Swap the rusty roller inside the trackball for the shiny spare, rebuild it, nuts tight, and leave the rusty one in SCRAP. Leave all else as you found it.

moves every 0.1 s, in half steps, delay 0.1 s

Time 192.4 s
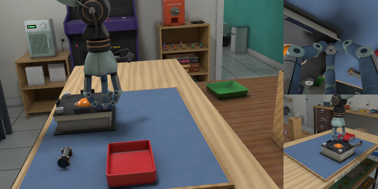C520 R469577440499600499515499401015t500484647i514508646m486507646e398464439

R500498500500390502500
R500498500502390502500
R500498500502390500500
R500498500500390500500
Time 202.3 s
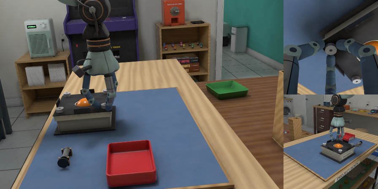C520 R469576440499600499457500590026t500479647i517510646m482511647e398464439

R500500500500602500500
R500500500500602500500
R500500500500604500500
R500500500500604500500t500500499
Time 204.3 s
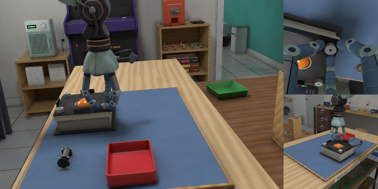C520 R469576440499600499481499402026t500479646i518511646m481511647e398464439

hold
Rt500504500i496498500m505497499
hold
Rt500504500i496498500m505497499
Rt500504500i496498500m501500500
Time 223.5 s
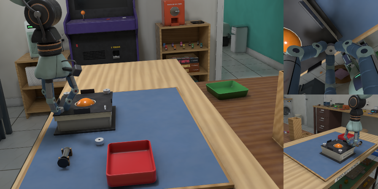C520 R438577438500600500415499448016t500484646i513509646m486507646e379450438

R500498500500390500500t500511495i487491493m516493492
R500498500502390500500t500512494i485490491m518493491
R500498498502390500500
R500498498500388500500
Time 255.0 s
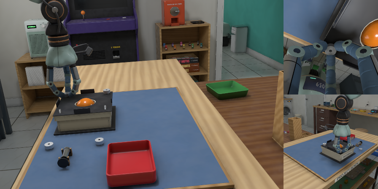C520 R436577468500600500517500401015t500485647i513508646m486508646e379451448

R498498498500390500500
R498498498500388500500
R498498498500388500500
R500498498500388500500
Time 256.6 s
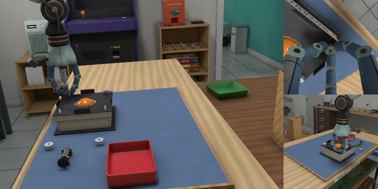C520 R435576468499600500464500593015t500485647i514508646m486509646e379451448

R500498500502390500500
R500498500502388500500
R500498500500390498500
R500498502500390498500
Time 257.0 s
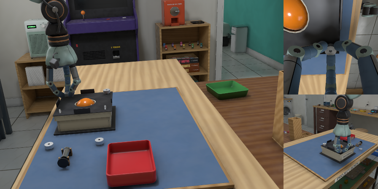C520 R435576468499600500407499536015t500485646i514508646m486509646e379451448

R500498500500414500500
R500498500500458500500
R498498500500490500500
Ri484490491m514490491
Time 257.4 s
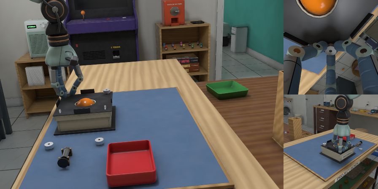C520 R436576468500600500401500487015t500485647i514507646m486509646e379451448

hold
Rt500507497i492495496m508495496
R500498500500504500500t500501500i500499500m501500500
R500498500500528500500t500498500i502501500m498501500
R500500500500566500500t500496500i503502500m497502500
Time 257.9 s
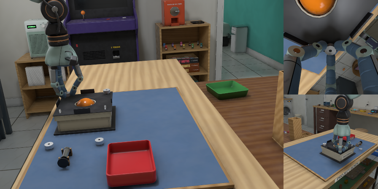C520 R435576468500600500400500491018t500483647i515508647m485509647e379451448

R500500500500594500500t500497499
R500500500500602500500
R500500500500602500500t500499500i501501500
R500500500500604502500t500499500i501501500
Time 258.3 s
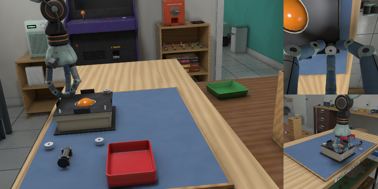C520 R435576468500600500418500557024t500480646i517510647m483511646e379451448

R500500500500602502500
R500500500500604500500m499500500
R500500500500604500500
R500500500500604500500
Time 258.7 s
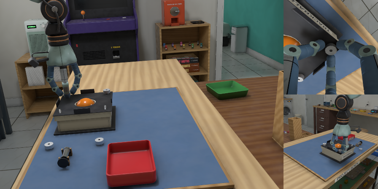C520 R435576468500600500482500598025t500479647i518510647m482511646e379451448

R500500500500602500500
R500500500500602502500
R500500500500602502500
R500500500498604500500
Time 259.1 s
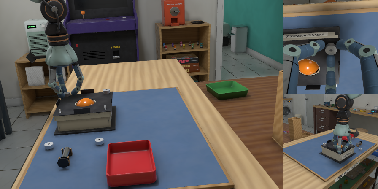C520 R435576468499600500556500583025t500479647i518510647m482511646e379451448

R500500500498604500500
R500500500500602500500
R500500500500604500500
R500500500500602500500
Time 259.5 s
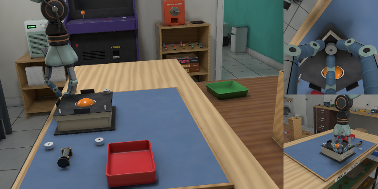C520 R435576468499600500598501519025t500479646i518510647m482511646e379451448

R500500500500602500500
R500500500500604500500
R500500500500602500500
R500500500500602500500
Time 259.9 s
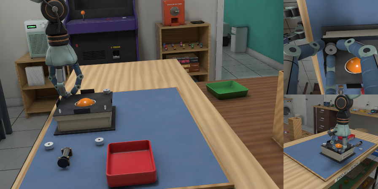C520 R435576468499600500583500444025t500479647i518510647m482511646e379451448

R500500500500604500500
R500500500500604500500
R500500500500578500500
R500500500500538500500
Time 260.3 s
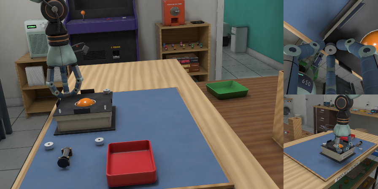C520 R435576468499600500522500402025t500479647i518510647m482511646e379451448

hold
hold
Rt500505500i495497500m504498500
hold
Rt500505500i495497500m504498500
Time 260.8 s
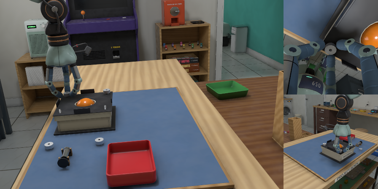C520 R435576468499600500513500401024t500480647i517510647m482510646e379451448

Rt500499500i499499499m504497500
Rt500499500m504497500
Rt500504498i495497497m503498498
Rt500508497i490494496m507496496
Rt500508497i489494496
R500500500500494500500m507496496
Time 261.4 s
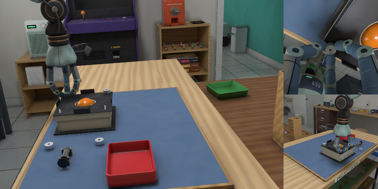C520 R435576468499600500513500401017t500483647i514508647m486508646e379451448

R500500500500458500500
R500500500500418500500i491494495
R498500500500398500500
R498500500500396500500t500508497i490493495m509496496
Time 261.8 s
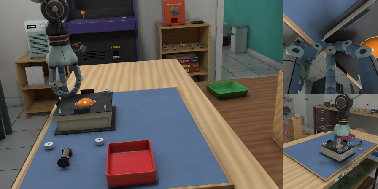C520 R436576468499600500552500415016t500483647i513509647m486508646e379451448

R498500500500398500500t500509496i489492494m510495495
R500500500500396500500t500509496i488491493m511494494
R500500500500396500500
R500500500500396500500
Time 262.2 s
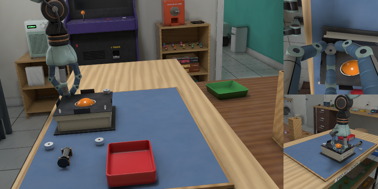C520 R436576468500600500597500476016t500484647i514509647m486508646e379451448

R500500500500396500500
R500500500500396500500
R500500500500396500500
R500500498500396500500
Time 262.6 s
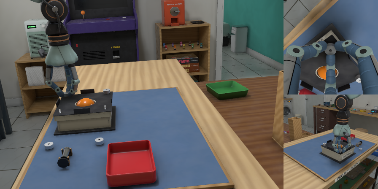C520 R435576469500600500585500552016t500484647i513509647m486508646e379451448

R500500498500396500500
R500500500500396500500
R500500500500396500500
R500500500500396500500
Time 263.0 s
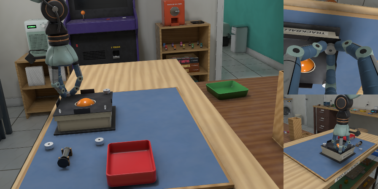C520 R435576468499600500523500597016t500484647i513509647m486508646e379451448

R500500500500396500500i487492493m510495495
R500500500500396500500
R500500500502396500500
R500500500502396500500
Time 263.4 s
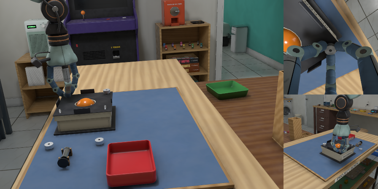C520 R435576468499600500448500585016t500484647i513509647m486508646e379451448

R500500500500396498500
R500500500500396498500
R500500502500396500500
R502500502500404500500
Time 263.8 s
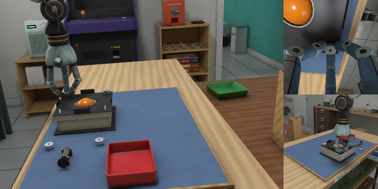C520 R435576468500600500403500523016t500484647i513509647m486508646e379451448

R500500502500440500500
hold
hold
hold
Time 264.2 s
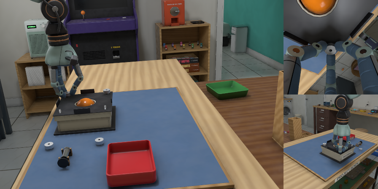C520 R435576468499600500401499487016t500484647i513509647m486508646e379451448

Rt500505498i494495497m505498498
R500500500500512500500t500501500i499500500m501500500
R500500500500548500500t500498500i502501500m498501500
R500500502500584500500t500496500i503502500m496502500
R500502500500600500500
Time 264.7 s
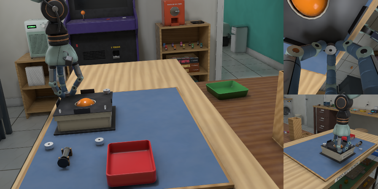C520 R435576468499600500401499511020t500482647i515510647m485510647e379451448

R500500500500602500500m498500500
R500500500500604500500i502501500m499500500
R500500500500604500500i502500499
R500500500500604500500
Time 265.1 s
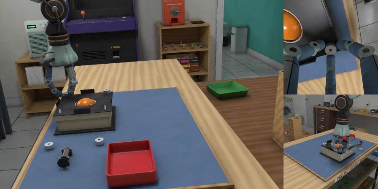C520 R435576469500600500437500578025t500480647i517511647m483510647e379451448

R500500500500604500500
R500500500500602502500
R500500500500604502500
R500500500500602500500
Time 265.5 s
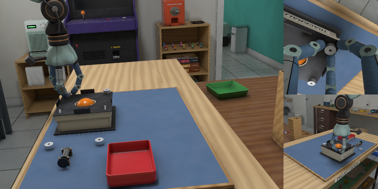C520 R435576469499600500511500599025t500480647i518511646m482510647e379451448

R500500500500602500500
R500500500500604500500
R500500500500604500500
R500500500500604500500
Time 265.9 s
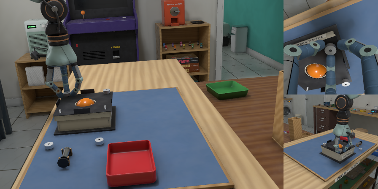C520 R435576469500600500577500563025t500480647i518511646m482510647e379451448

R500500500500602502500
R500500500500604502500
R500500500500604500500
R500500500498602500500
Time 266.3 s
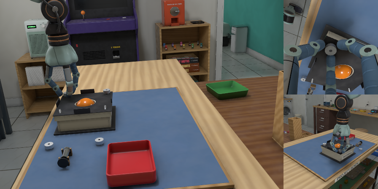C520 R435576469499600500599501490025t500480647i518511646m482510647e379451448

R500500500500602500500
R500500500500604500500
R500500500500602500500
R500500500500604500500
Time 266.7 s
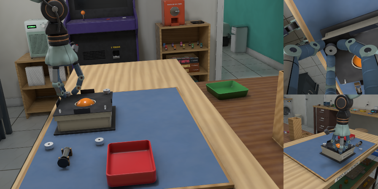C520 R435576469499600500564500423025t500480647i518511646m482510647e379451448

R500500500500596500500
R500500500500560500500
hold
hold
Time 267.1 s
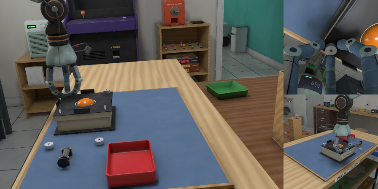C520 R435576469500600500513500401025t500480647i519511646m482510647e379451448

R500500500500500500500
hold
Rt500506500i496498500m504497500
hold
Rt500506500i496498500m504497500
Rt500501500i496497500m501500500
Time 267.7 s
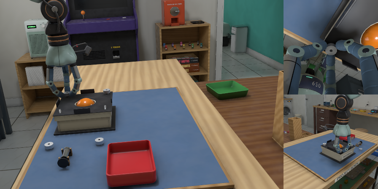C520 R435576469500600500513500401019t500484647i516510647m485509647e379451448

Rt500504498i497498498m504498498
Rt500507496i493496496m508495495
R500500500500492500500m509495495
R500500500500456500500m508495496
R500500498500418500500
R500498498500402500500i493495496
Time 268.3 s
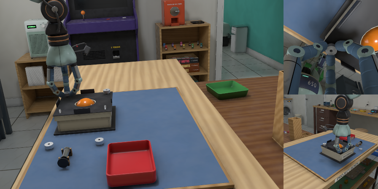C520 R435576469500600500527500404017t500485646i515509646m485508646e379451448

R500498500500398500500t500508497i492495496m510495496
R500500500500396500500t500509496i491494495m511495495
R500500500500396500500m512494494
R502498500500396500500t500509496i491494495
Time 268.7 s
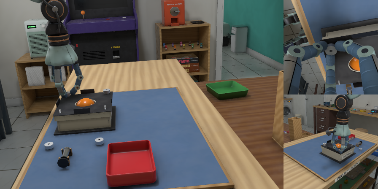C520 R435576469499600500586501449016t500485647i514509646m485508647e379451448

R502498500500394500500
R502500500502396500500
R502498500502398500500
R502498500500396500500
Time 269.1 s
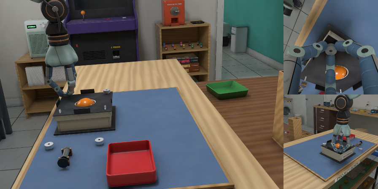C520 R435576468499600500597501525016t500485647i514508646m486508646e379451448

R502498500500396498500
R500498500502398498500
R500498500500396500500
R502498502500396500500
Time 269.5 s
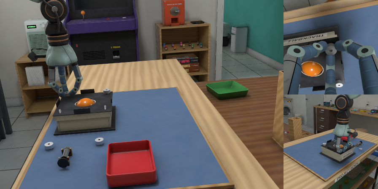C520 R435576468500600500550500586016t500485647i514508646m486508646e378451448

R500498502500396500500
R500498500500398500500
R500498500500398500500
R500498500502396500500
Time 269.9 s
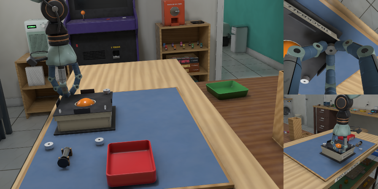C520 R435576468499600500475500597016t500485647i515508646m486508646e379451448

R500498500502396500500
R500498500500396500500
R500498502500396500500
R498498500500396500500
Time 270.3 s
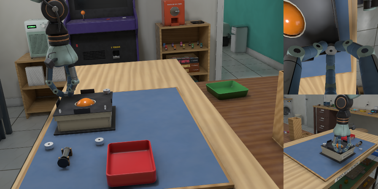C520 R436576468499600500414499551016t500485647i514508646m486508646e379451448

R498498500500404498500
R498498500500440500500
hold
hold
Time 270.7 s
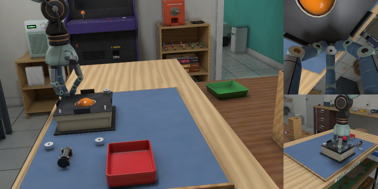C520 R436576468499600500401499488016t500485647i515508646m486508646e379451448

hold
R500498500500502500500t500505498i495498498m506497497
R500498500500512500500t500501500i499500500m501500500
R498498500500548500500t500498500i502501500m498501500
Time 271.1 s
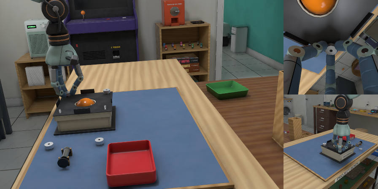C520 R436576468499600500401499489017t500484647i515509646m485508647e379451448

R498500500500584500500t500496500i503502500m497502500
R500500500500598500500
R500500500500602500500i501500500
R500500500500602500500t500498500m499500500
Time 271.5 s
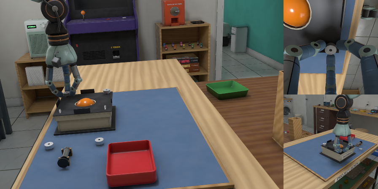C520 R435576468499600500412499548024t500481647i518510646m483510647e379451448

R500500500500604500500i499500500m499500500
R500500500500602500500i500501500
R500500500500602500500
R500500500500604502500
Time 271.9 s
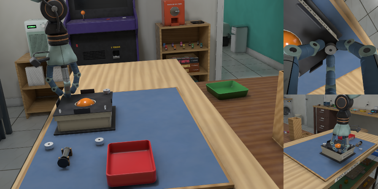C520 R435576468500600500472500596025t500479647i517510646m482510647e378451448

R500500500500604502500
R502500500498602500500
R500500500498602500500
R500500500500604500500
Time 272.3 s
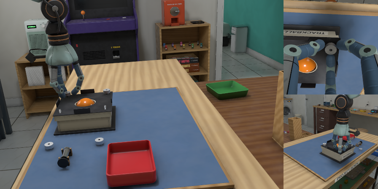C520 R436576468500600499548501588026t500479647i518511646m482510647e379451448

R500500500500604500500
R500500500500602500500
R500500500500602500500
R500500500500604500500
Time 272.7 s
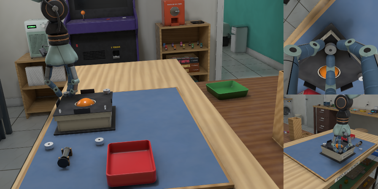C520 R435576468500600500596501529026t500479647i518511646m482510647e379451448

R500500500500602500500
R500500500500602500500
R500500500500604500500
R500500500500604500500
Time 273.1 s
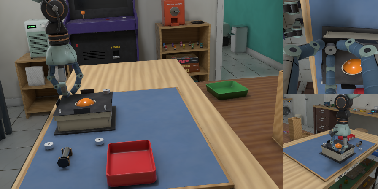C520 R436576468499600500588500453026t500479647i518511646m482510647e379451448

R500500500500602500500
R500500500500602500500
R500500500500596500500
R500500500500562500500
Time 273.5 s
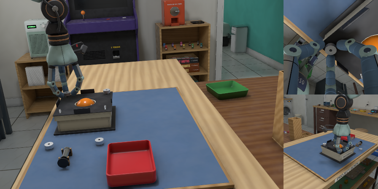C520 R436576468499600500530500405026t500479647i518511646m482510647e379451448

hold
hold
hold
Rt500506500i497498501m505498500
hold
